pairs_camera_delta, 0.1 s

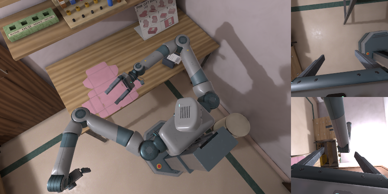R -209 4 993, -65 73 -20, -26 -47 -84, 128. L -407 495 971, -1 38 92, 79 -56 24, 128. Base. Camera 1205, 1 -38 -92

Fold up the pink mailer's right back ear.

R: position x=+43 y=+28 z=-4 rotation rx=+24.8 ry=-31.9 rz=-7.5 | L: position x=+0 y=+0 z=+0 rotation rx=+0.0 ry=-0.1 rz=+0.0 | base forward=+0 left=+0 turn_left=+0.0
